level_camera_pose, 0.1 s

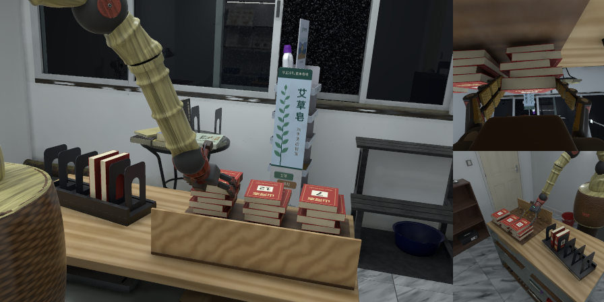R -15 472 1238, 23 57 79, -96 0 28, 113. Base. Camera 588, 1 27 96, 100 -5 0
R496618559523557579404500528113 B500500500

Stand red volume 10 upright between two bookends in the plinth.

R496618559523558578404500528103
